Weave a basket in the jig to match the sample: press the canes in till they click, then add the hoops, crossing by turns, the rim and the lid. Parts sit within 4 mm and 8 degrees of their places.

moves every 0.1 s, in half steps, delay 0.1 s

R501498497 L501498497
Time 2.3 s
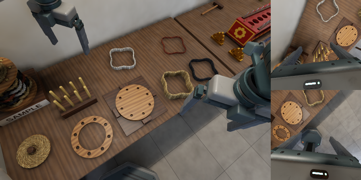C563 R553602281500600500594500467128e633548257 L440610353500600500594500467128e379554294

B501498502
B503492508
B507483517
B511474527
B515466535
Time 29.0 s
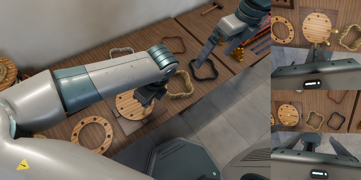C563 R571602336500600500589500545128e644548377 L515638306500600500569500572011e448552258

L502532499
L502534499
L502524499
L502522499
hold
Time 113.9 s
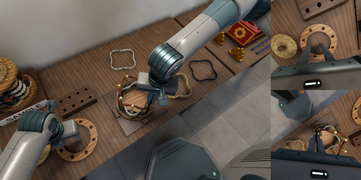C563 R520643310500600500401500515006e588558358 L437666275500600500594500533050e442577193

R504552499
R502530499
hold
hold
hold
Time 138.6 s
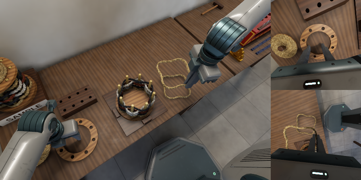C563 R556630326500600500518500402006e626554376 L437666275500600500594500533050e442577193

R393464455500472500500
R386486453501472502500
R386508453501470502500
R391524453499472503500
R406530461499476503500
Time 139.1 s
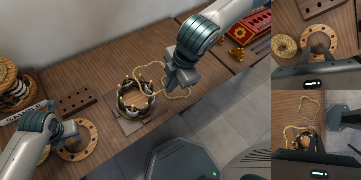C563 R533625316501600500538500407006e604551366 L437666275500600500594500533050e442577193

R427530468501482502500
R457520481501488504500
hold
R497502499
hold
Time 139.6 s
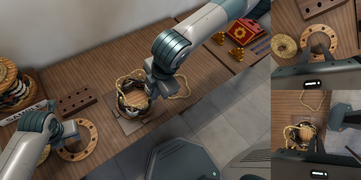C563 R520630311500600500548500412006e590556359 L437666275500600500594500533050e442577193

hold
hold
hold
R503506501
R503516501500498500500
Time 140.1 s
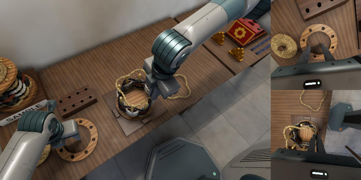C563 R520630311500600500548500412006e590556359 L437666275500600500594500533050e442577193

R503528501
R503536501
R504544499
R504548499
R504544499
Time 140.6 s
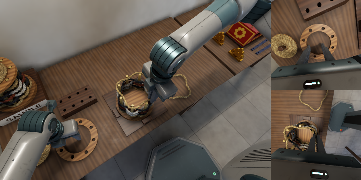C563 R520637311500600500549500413006e590560359 L437666275500600500594500533050e442577193

R502536499
R502520499
hold
R502500499
hold
hold
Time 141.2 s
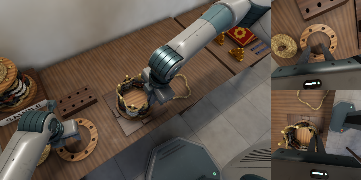C563 R520643311500600500549500413006e589565360 L437666275500600500594500533050e442577193

R504498499500500500516
hold
hold
hold
R502474499
R502432499
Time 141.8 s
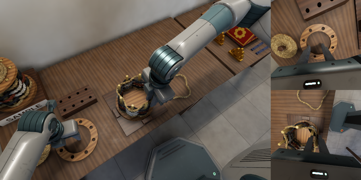C563 R520643311500600500549500413022e589565360 L437666275500600500594500533050e442577193

R513408514500502500500
R540416541500506500500
R563456567500510500500e573470540
R576496586500514500500
R580528589500514500500
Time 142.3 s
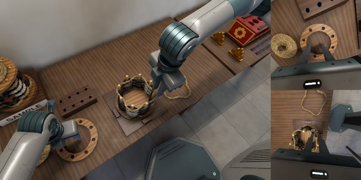C563 R526630319500600500545500411022e597556363 L437666275500600500594500533050e442577193

R577548588500514500500
R576558584499514498500
R572564581500514500500
R572566579500514500500
R572568579502512499500
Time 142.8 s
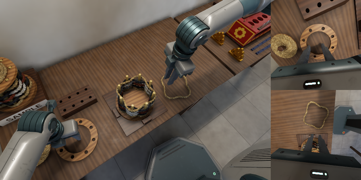C563 R542641337500600500536500407022e616562374 L437666275500600500594500533050e442577193

R572570579502512499500
R571572577500512500500
R569572578500512500500e581542519
R569572578500512500500e572540513
R564564573502512499500
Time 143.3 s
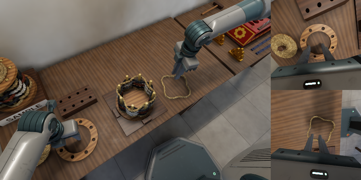C563 R557656354500600500527500404022e635572380 L437666275500600500594500533050e442577193

R557554561502510499500
R540538543
R523520524500504500500
hold
hold
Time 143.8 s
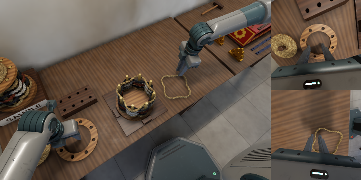C563 R566666365500600500521500402022e647578381 L437666275500600500594500533050e442577192

hold
hold
R502514499
R502530499
R502540499
R502534499
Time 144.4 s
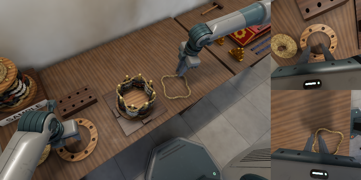C563 R566668365500600500521500402022e646579381 L437666275500600500594500533050e442577193

R504522499
hold
hold
R502498499501500502478
hold
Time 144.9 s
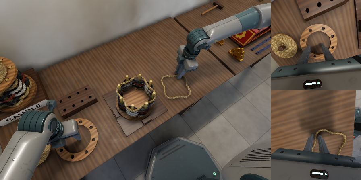C563 R566673365500600500521500402022e646582381 L437666275500600500594500533050e442577193

hold
hold
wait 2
R502486499
R502470499
R499434498
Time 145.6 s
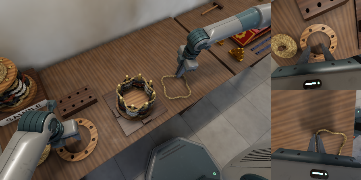C563 R566673365500600500521500402006e647582381 L437666275500600500594500533050e442577192

R498404494
R490378491499502498500e493426498
R483368487499504498500e481416494
R470366481499506498500
R457372475500510500500
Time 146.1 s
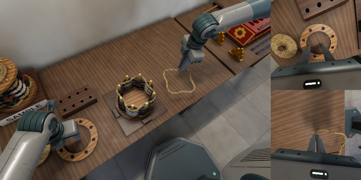C563 R564653364500600500520500402006e646570381 L437666275500600500594500533050e442577193

R441382465500512500500
R425394456500516500500
R410416447500518500500
R399436440500520500500
R388462435500522500500
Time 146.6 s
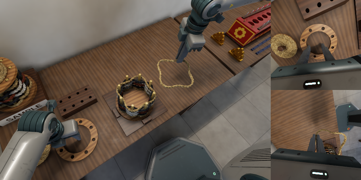C563 R551629357500600500511500401006e633556377 L437666275500600500594500533050e442577193

R386482434501524502500e374480455
R383504433501524502500
R388520435501522502500
R402530443501520502500
R423532455501516502500
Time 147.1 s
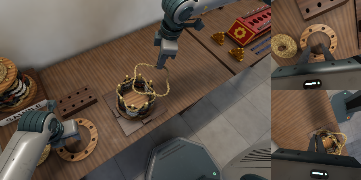C563 R526625343501600500494500400006e607552368 L437666275500600500594500533050e442577193

R454522471
hold
R497500497
hold
hold
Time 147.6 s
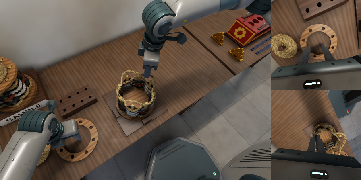C563 R515630337501600500487500401006e596555362 L437666275500600500594500533050e442577193

R504508499501502502500
R506518498501504502500
R506528498
R504534499
R504540499
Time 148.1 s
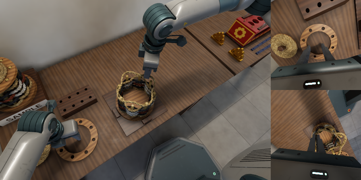C563 R515632337500600501485501401006e596556363 L437666275500600500594500533050e442577193

R504542499
R504530499
hold
hold
hold
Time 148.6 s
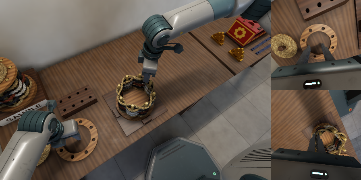C563 R516640337500600500485500401006e596560364 L437666275500600500594500533050e442577193

R502498499500500500516
hold
hold
hold
R504494499 L509496501
R504468499 L534494512
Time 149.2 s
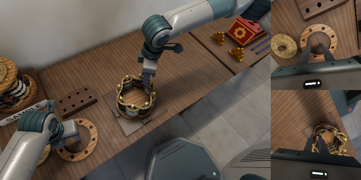C563 R515640337500600500485500401022e596561364 L437666275500600500594500533050e442577193

R505438502 L563490523500502500500
R513418525 L588490533
R525420553 L595494537
R536430579 L588500533
R540440590 L571506526
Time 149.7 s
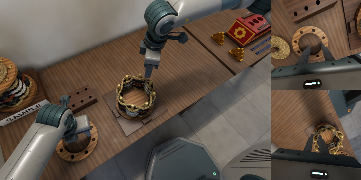C563 R517629340500600500485500401022e599554364 L449665280499600500595501532050e441576198

R542448596 L543506515e496492531
R544452595
R544458597
R544464595
R538476584
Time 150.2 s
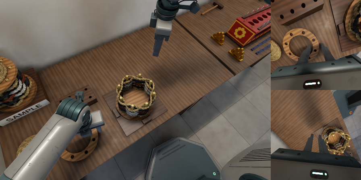C563 R525618360500600500485500401022e611551369 L458666284500600500595500532050e440575204

R532488567
R519496542
L502498499
hold
hold
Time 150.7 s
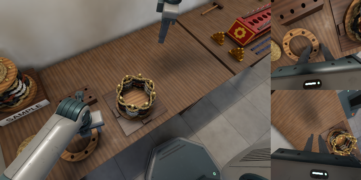C563 R531615374500600500485500401022e616551371 L458666284500600500595500532050e440575204

L502514499
R504498499 L502530499
L502540499
L502536499
L502522499
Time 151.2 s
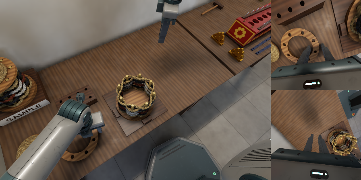C563 R531615374500600500485500401022e616551371 L458670284500600500595500532050e439576205

hold
hold
L504498499500500500460
L504498499500500500460
L502498499500500500461
